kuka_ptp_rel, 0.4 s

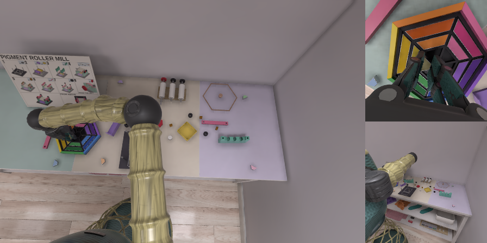R joints 95 -12 67 89 -85 -66 62, 537 365 42, 0 0 -100, 61 -79 0, 18. Torso joints 688. Base. Camera 364 -211 1000, 36 2 -93, 18 -98 5

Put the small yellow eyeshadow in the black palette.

PTP_REL {A1 -0.28, A2 -0.19, A3 -0.42, A4 -0.33, A5 -0.07, A6 0.31, A7 -0.05}
GRIP(33.1)
